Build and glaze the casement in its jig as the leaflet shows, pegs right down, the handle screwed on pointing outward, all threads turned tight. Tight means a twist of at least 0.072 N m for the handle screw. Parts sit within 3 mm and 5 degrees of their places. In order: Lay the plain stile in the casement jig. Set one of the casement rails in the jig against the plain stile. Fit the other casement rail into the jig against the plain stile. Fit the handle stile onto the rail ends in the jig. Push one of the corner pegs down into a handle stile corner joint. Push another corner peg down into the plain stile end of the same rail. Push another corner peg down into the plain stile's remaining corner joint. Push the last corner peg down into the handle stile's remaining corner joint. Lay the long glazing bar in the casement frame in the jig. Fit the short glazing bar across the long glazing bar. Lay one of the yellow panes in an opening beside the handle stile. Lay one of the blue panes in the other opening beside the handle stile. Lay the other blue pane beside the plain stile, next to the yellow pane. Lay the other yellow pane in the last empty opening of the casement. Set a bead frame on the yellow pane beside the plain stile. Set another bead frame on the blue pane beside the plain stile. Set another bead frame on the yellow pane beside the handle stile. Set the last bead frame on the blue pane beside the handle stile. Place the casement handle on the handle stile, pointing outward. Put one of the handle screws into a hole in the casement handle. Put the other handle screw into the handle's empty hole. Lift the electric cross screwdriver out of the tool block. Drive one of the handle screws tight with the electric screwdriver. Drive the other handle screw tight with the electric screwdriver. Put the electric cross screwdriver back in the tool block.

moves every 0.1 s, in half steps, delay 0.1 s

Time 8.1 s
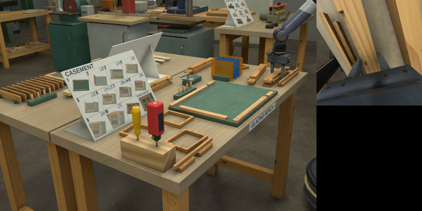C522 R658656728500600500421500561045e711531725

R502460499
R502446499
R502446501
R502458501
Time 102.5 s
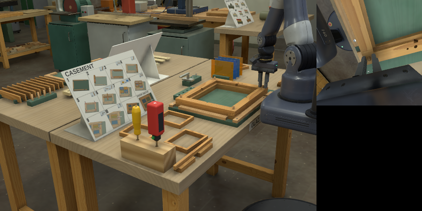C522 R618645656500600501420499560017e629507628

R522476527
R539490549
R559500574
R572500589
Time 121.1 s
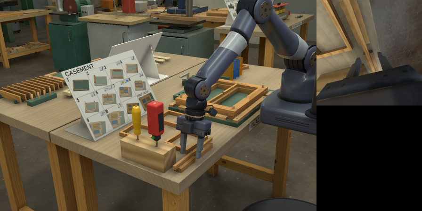C522 R519655515488598484580500440051e578539559

R500510500
hold
hold
R501498502500500500460
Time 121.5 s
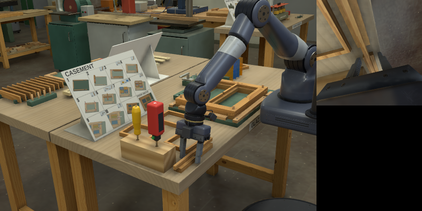C522 R519658514488598484580500440051e577541558

R501498502500500500460
R502498501500500500460
R502500501500500500460
R500498500501500502467
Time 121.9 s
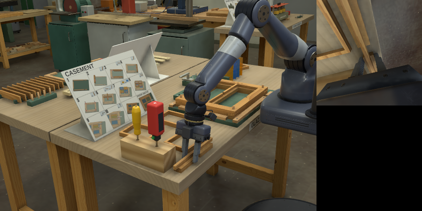C522 R519658514488598484580500440030e577541558

hold
R502500501500500500500
R502500501
hold
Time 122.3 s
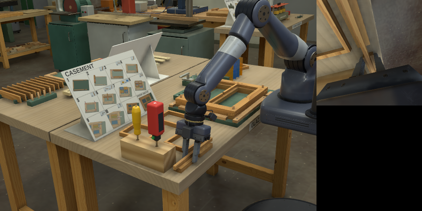C522 R519658514487598484580500440029e577541558

hold
R508478498
R518460491
R534462475
R550480464
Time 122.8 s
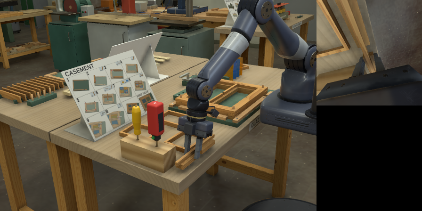C522 R521653513487598484580500440029e579538558

R559496460
R557508460
R542514471
R525516484
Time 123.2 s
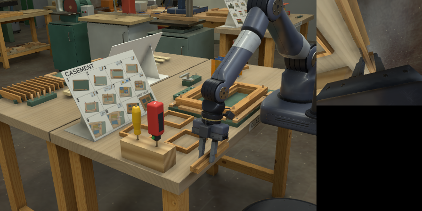C522 R533654504487598484580501440029e585536554

hold
R504502501
hold
hold
B500499500
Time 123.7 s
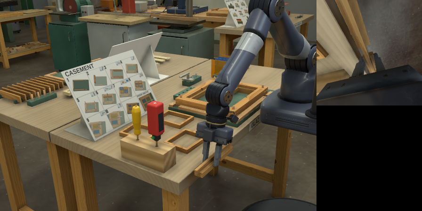C522 R535655502487598484580500440029e586536552

B500490499
B501475498
B501462497
B501458496
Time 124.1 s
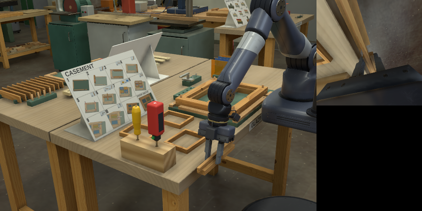C522 R538656509487598484579500439029e589536556

B501465497
B501478498
hold
hold
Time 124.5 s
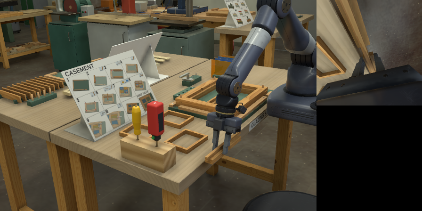C522 R545655521487598484579500439029e597536569

hold
hold
hold
hold
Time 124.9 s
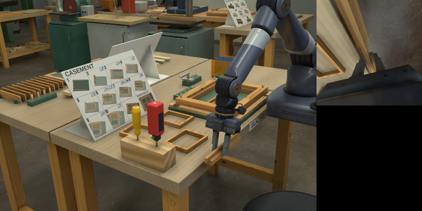C522 R545655520487598484579500439029e597536569

hold
R501472502
R501442502
R502424506500502500500
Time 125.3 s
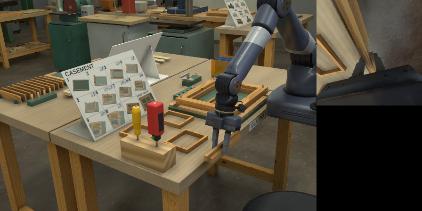C522 R545651520487598484579500439029e598535569

R504422513500504500500
R506442536501512498500
R507464560501520498500
R511484588501530498500
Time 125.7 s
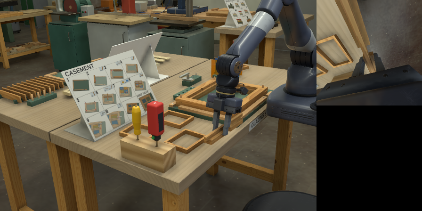C522 R546638525487598485575500433029e603526575

R516494610503536495500
R517498622503540495500
R516500625503544497500
R516500625503542497500
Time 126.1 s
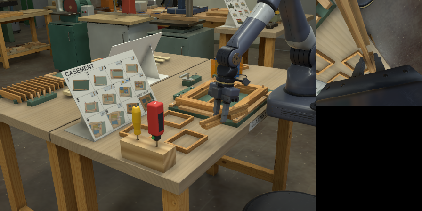C522 R549636549486599490553499415029e607519587

R516498627503542497500
R518498624502542499500
R518498624502544499500
R516498627504544499500
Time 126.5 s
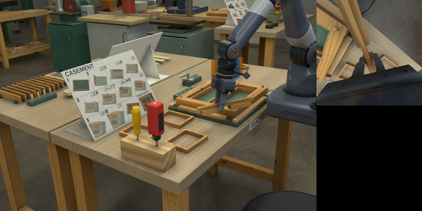C522 R553636576485599496524499403029e610513598

R516498627504542499500
R515500623502542501500
R515498623503542503500
R515498623503542503500
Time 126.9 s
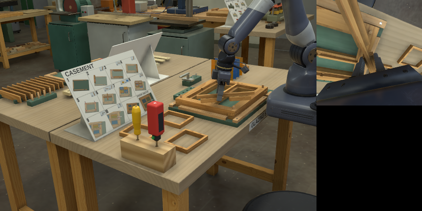C522 R556636604485599502491500400029e614510609

R516498625503542503500
R516498627503544503500
R516498625503542503500
R514500613501538504500
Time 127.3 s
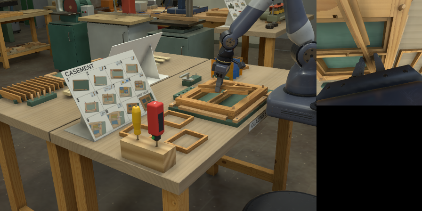C522 R560636630484598508459501409029e617508619

R513506594501532504500
R510522568503522503500
R504536543502514501500
R502538520
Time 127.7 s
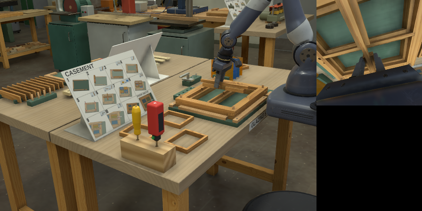C522 R563640648484598512441500419029e616509627

R500528506501502502500
R500514500
hold
hold
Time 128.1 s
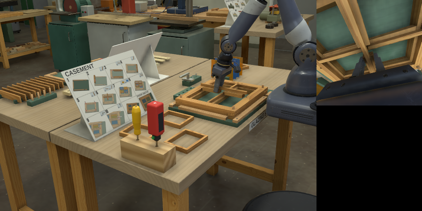C522 R562645649483598513440500420029e610512630

hold
R502498501
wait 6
R500502500497500503500
R498506499495500506500
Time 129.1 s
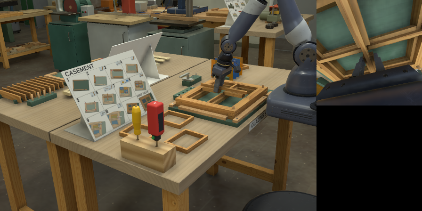C522 R562645649483598512440500420029e610512630

R498508499493500506500
R498508499493500506500
hold
R504502499
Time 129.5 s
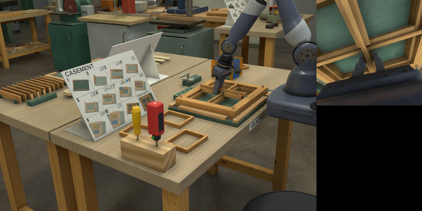C522 R561647649479597508440494420029e609513631

R505502496
R507504496
R504506499498500499500
R502508501
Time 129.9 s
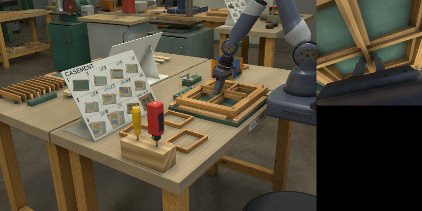C522 R562647649479597508440494420029e609513631

R502506501498500499500
R505504503
R506504505
R506504505
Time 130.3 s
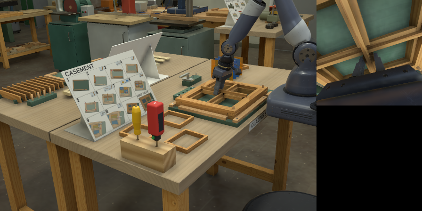C522 R562649649479598507440493420029e608514632

R503502503503500497500
R501504502505500496500
hold
R501500502
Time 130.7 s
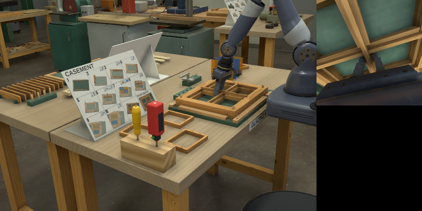C522 R562650649481598509440496420029e607515632

hold
hold
R502506499505500496500
R500512500508500493500
R500512500
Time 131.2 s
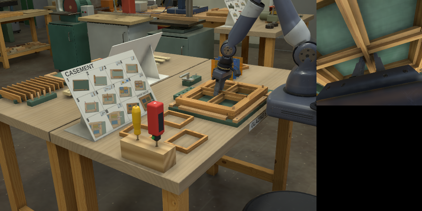C522 R563650649482598510440497420029e606515632

R502506499
R502504499
hold
hold
R502502499500500500510
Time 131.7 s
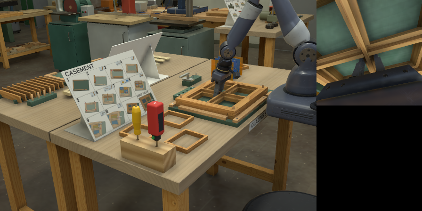C522 R562652649484598513440500420029e604516632

R500500500500500500509
hold
R502498501
hold
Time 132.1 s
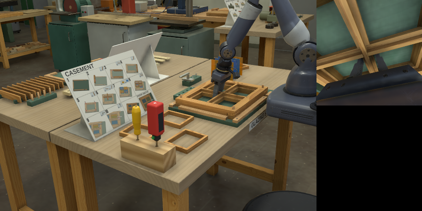C522 R562652649484598513440500420038e604516632

hold
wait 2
R505476496
R510452497500500500488
R512440511
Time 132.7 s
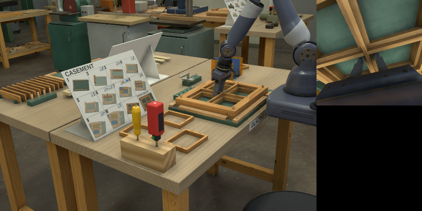C522 R563648649484598513440500420038e606515631

R511436530498500499500
R513426552497500497500
R515420573496500495500
R519438592496500495500
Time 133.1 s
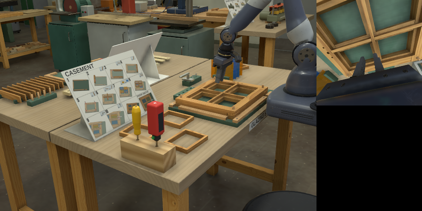C522 R565633657486598511440500420026e619508630

R523462608496500493500
R524482618496500493500
R524496618496500493500
R525502622496500493500
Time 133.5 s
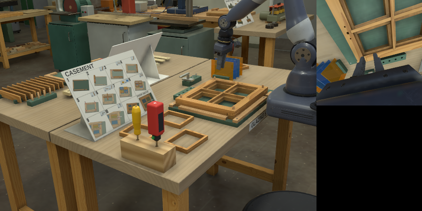C522 R570626681490599507440500420026e624508636

R527502621498500492500
R526502624498502492500
R525502622496502493500
R526502617496500493500
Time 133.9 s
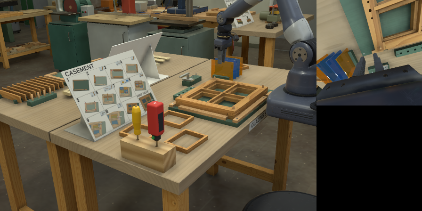C522 R576626707495600503439500420026e621514651

R523500608498500494500
R519500592498500494500
R517500570499500496500
R512500549499500496500
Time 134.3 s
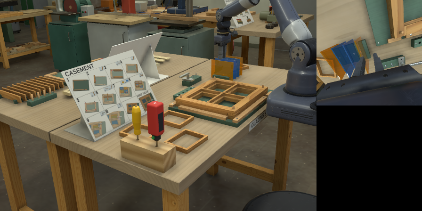C522 R580626729499600500440500420026e619523666

R507500529
R505500515
hold
hold
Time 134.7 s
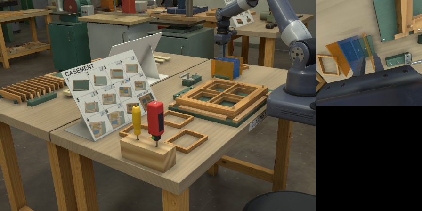C522 R582627735501600500440500420026e619527671

R499498498
hold
hold
R501498498
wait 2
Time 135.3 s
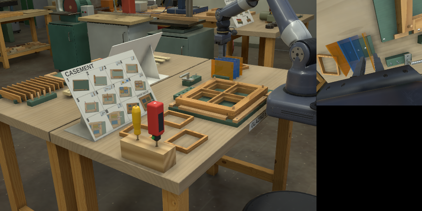C522 R582626735501600500440500420026e619527671

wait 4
R501520498
R501540498
R501544498
R502530499
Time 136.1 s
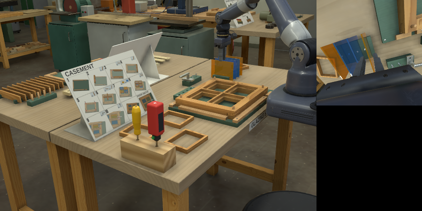C522 R582632735501600500440500420026e618528672

R502514499
hold
hold
R502500499498500501474
hold
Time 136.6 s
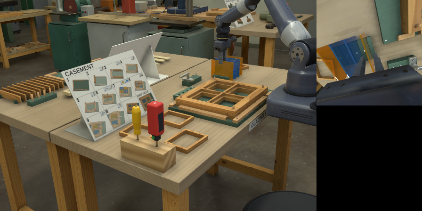C522 R582635735501600500440500420026e617530673

hold
hold
hold
hold
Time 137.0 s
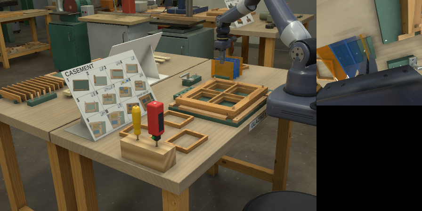C522 R582635735501600499440500420004e617530674

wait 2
R501472498
R501446496500498500500
R499434488500492500500
R497432476497484497500
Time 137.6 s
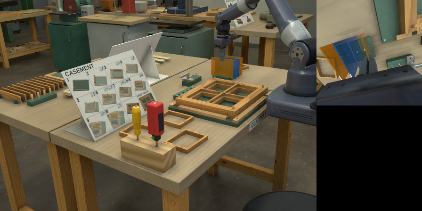C522 R582630735501600499440500420003e618528672

R493420456494472493500
R490416438491460492500
R489434422488450489500
R487460412484442488500
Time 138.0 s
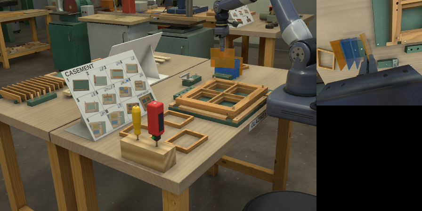C522 R580614726505600496457498410003e620521663

R484480403480436489500
R485492398478434490500
R485498398477434492500
R483500399473436493500
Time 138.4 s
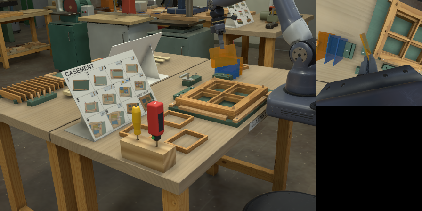C522 R576608706517598488502487401003e617517654

R484500396469436494500
R486506402470438496500
R486526408470442498500
R486544419473450500500
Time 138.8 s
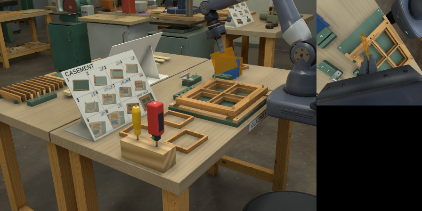C522 R572609684529593479547466418003e613516648

R490552438477462500500
R493548456484476501500
R496536472490484501500
R499522484494490500500
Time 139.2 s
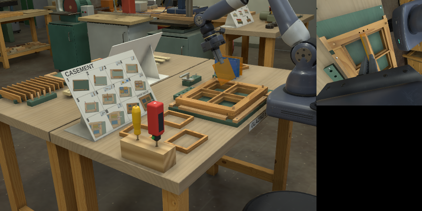C522 R569619670537589473568454442003e606519646

R502510491
hold
hold
hold
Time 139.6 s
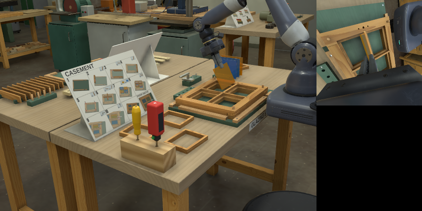C522 R569623667538588472570453447003e604520646

hold
hold
R502498501
hold
R502498501
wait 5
R502502499
R501506502501498498500
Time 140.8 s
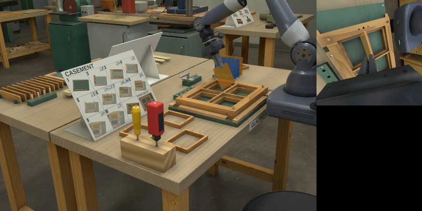C522 R569623668538588472570453446003e604520647

R499508502
R498506501501500498500
R499504498
R499500496
